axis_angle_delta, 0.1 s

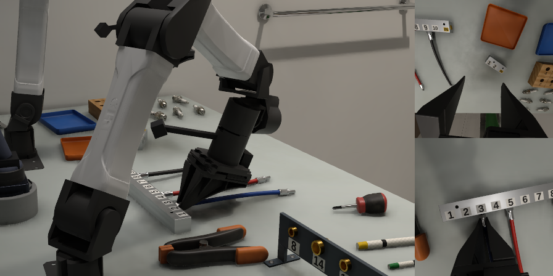R 279 -99 821, -33 9 -94, -10 99 13, 10. L 311 242 955, 0 2 -100, 4 100 2, 75. Camera -97 -1124 1278, 36 88 -30, 93 -37 2

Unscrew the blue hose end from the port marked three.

right position: 0.1 -0.2 -0.1; rotation: 0.99 0.14 0.00 22.3; gripper: 0.0
left position: 0.0 0.0 0.0
